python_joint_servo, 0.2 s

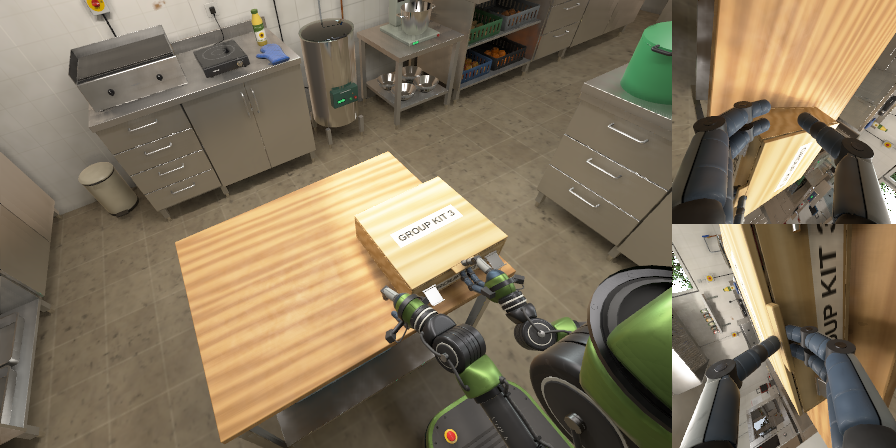R joints -60 -20 104 -110 -68 -69, 438 -16 117, 91 1 -41, -40 14 -90, 4, tips 0 -12 144, 12 8 146, -12 11 146. L joints 0 -35 138 -22 -28 -148, 430 239 160, 62 0 -79, 76 26 60, 30, tips 0 24 145, 12 -23 147, -12 -23 146. Torso joints 692. Base. Camera 120 471 952, 61 -22 -76, -46 -88 -11
right.servo_j([-1.045, -0.343, 1.807, -1.916, -1.182, -1.200])
right.gripper.move(0.004)
right.move_thumb(0.000, -0.012, 0.144)
right.move_index(0.012, 0.008, 0.146)
right.move_middle(-0.012, 0.011, 0.146)
left.servo_j([-0.006, -0.614, 2.409, -0.389, -0.480, -2.592])
left.gripper.move(0.030)
left.move_thumb(0.000, 0.024, 0.145)
left.move_index(0.012, -0.023, 0.147)
left.move_middle(-0.012, -0.023, 0.146)
torso.move(0.692)
base.move(0.000, 0.000, 0.000)

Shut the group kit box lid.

right.servo_j([-1.051, -0.345, 1.804, -1.915, -1.190, -1.198])
right.gripper.move(0.000)
right.move_thumb(0.000, -0.003, 0.140)
right.move_index(0.012, -0.001, 0.142)
right.move_middle(-0.012, 0.000, 0.141)
left.servo_j([-0.006, -0.616, 2.410, -0.389, -0.479, -2.591])
left.move_index(0.012, -0.024, 0.147)
